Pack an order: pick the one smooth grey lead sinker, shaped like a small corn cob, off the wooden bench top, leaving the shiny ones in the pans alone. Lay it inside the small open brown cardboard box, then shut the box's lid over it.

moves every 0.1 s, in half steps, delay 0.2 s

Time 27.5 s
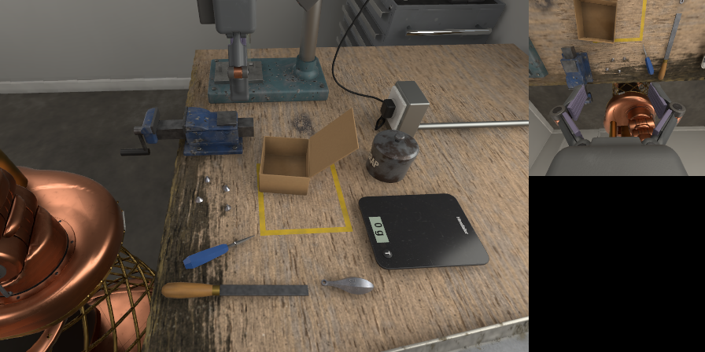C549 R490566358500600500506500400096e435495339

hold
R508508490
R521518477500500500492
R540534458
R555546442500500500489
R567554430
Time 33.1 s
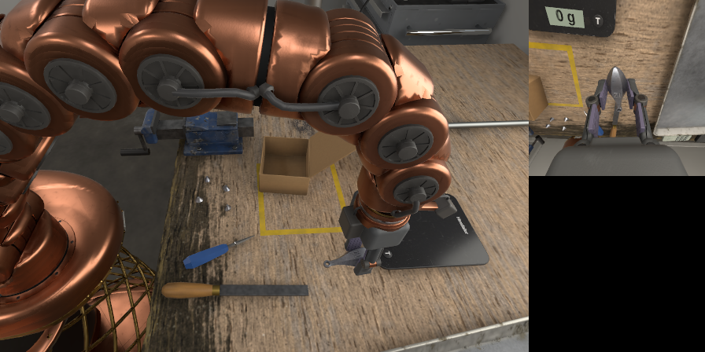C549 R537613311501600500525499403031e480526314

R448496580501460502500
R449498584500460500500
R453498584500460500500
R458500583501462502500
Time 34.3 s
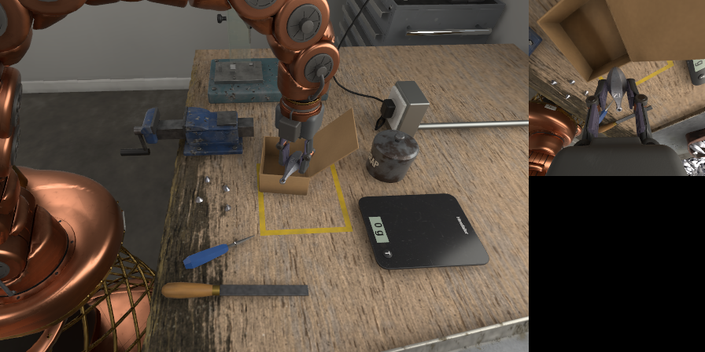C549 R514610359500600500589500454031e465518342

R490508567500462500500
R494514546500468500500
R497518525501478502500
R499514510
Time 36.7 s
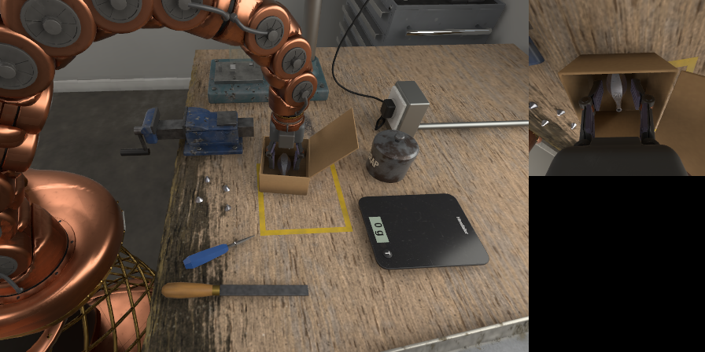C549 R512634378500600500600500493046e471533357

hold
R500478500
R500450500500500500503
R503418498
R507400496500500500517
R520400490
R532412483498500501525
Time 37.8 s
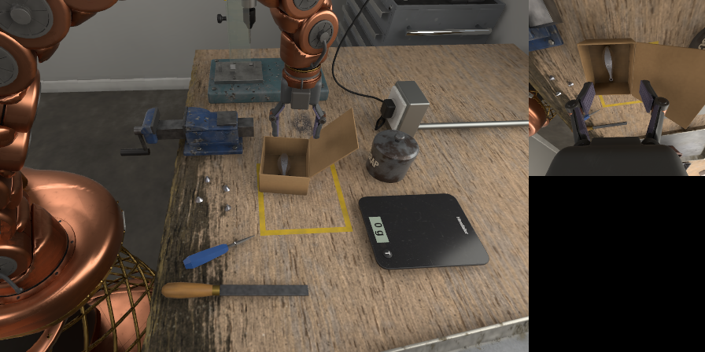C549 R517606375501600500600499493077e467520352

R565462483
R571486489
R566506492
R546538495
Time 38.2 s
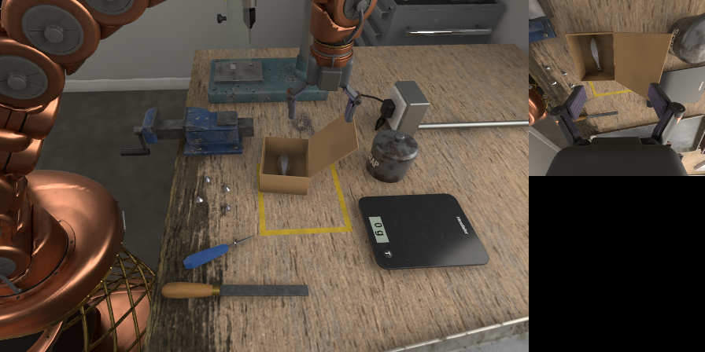C549 R528594371500600501600500493096e474521350

R524564497
R503570501
R493556500
R493532500
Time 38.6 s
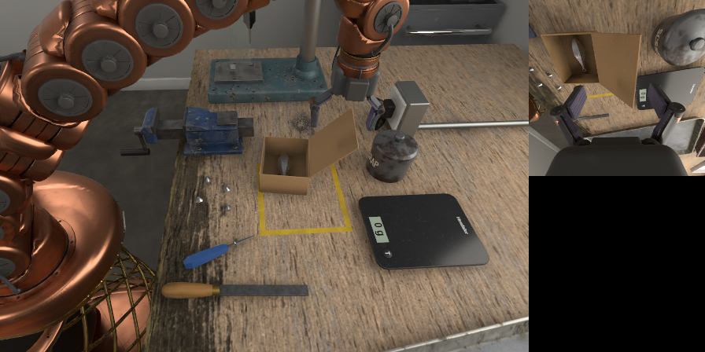C549 R538601370500600500600500492096e483530352

hold
hold
R487488501
R472478501
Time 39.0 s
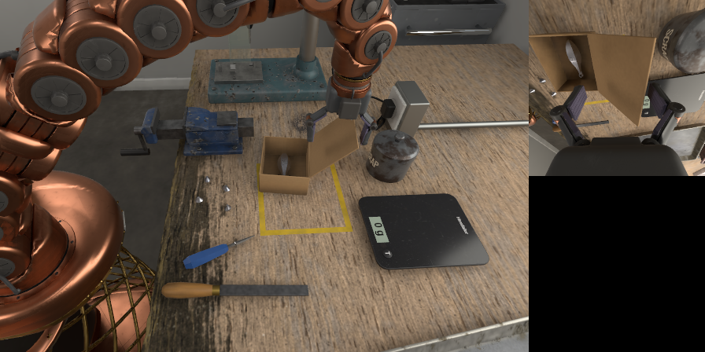C549 R537608370500600500600500492096e483532352

R459468502
R453464504
R438464506
R423470506
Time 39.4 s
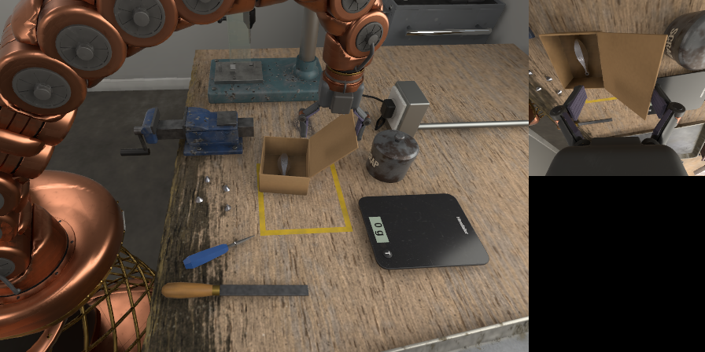C549 R532605370501600500600500492096e478527351

R417476507e430452501
R415488508
R413506505499502503500
R417516507
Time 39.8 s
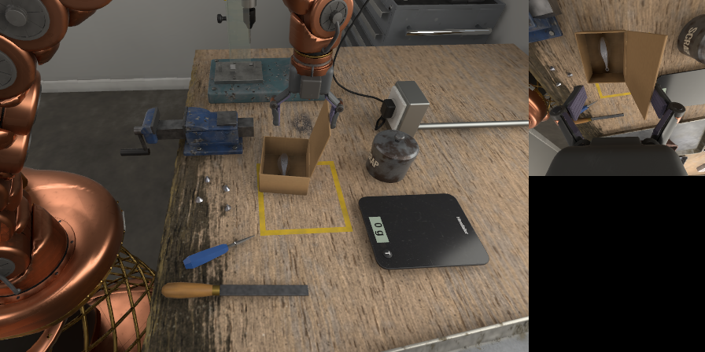C549 R517598372501600500600499493096e465516350

R422534507
R427544508
R438558506
R451564505
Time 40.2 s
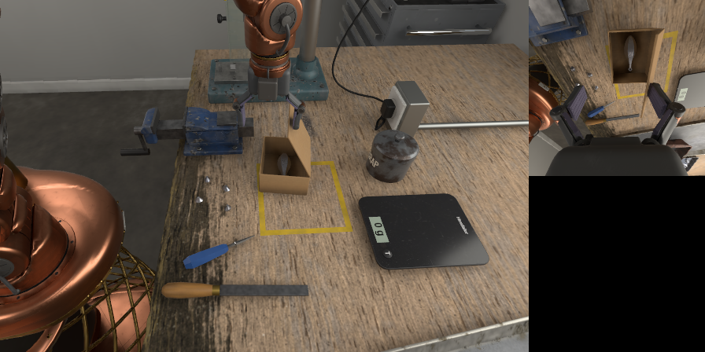C549 R498603373501600500600499492096e449512351

R463564502
R478558502
R487546501
R493532500
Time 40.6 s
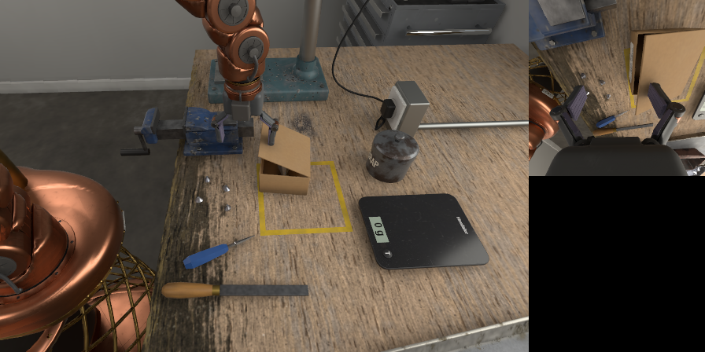C549 R488616374500600500600500492096e448516354

R496522498
R499518498
hold
hold
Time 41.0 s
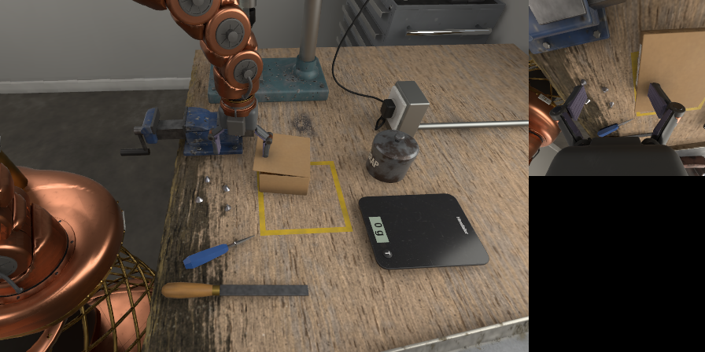C549 R487623374500600500600500492096e449519355

R500500500
hold
hold
R500480500
R499460498
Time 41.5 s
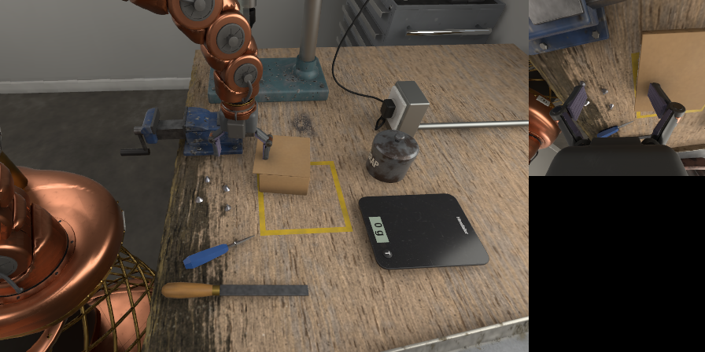C549 R487624374500600500600500492096e449519355

R492434495
R483418492
R470410486
R463416483
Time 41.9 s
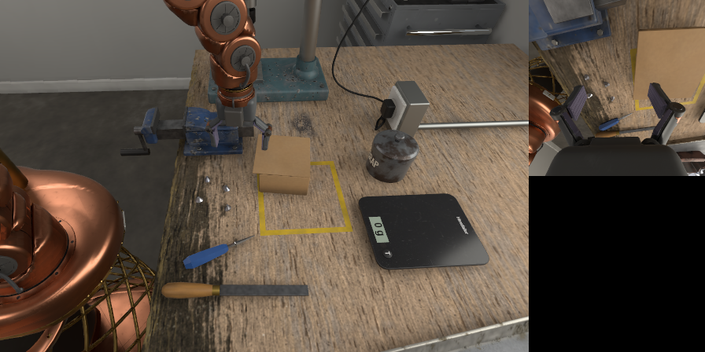C549 R485612373500600500600500492096e443512351

R466432484
R475454487
R487478494
R496492498
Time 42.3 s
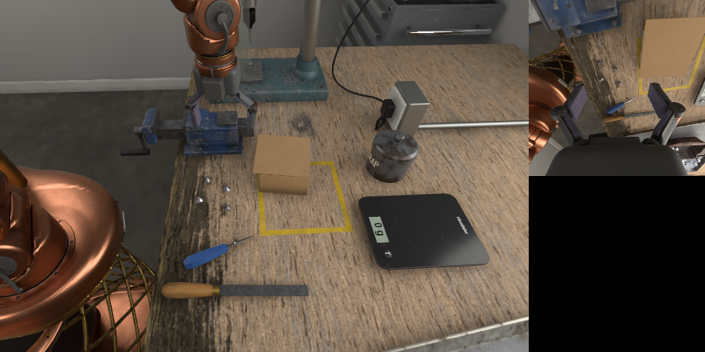C549 R479598370501600500600500492096e433504346

hold
hold
hold
hold
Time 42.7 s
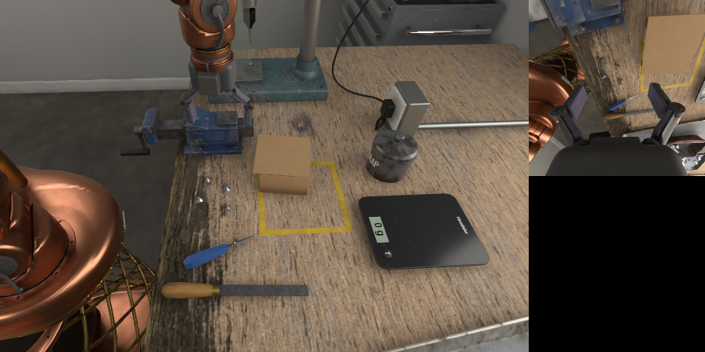C549 R478597369500600500600500492096e432504346

hold
hold
hold
hold
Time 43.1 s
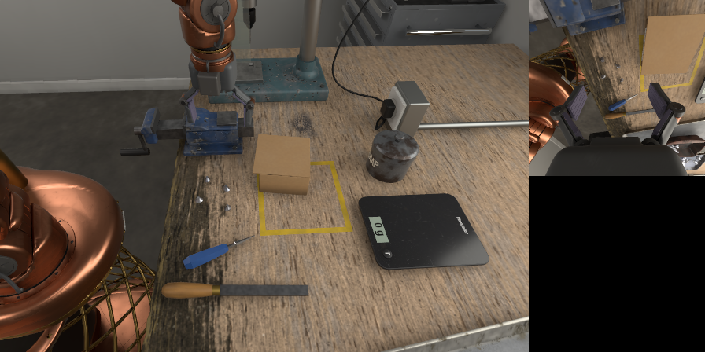C549 R478597369500600500600500492096e432504346

hold
hold
hold
hold
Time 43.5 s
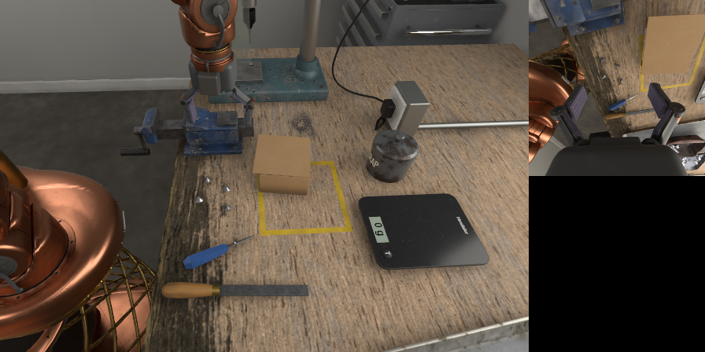C549 R478597369500600500600500492096e432504346

done
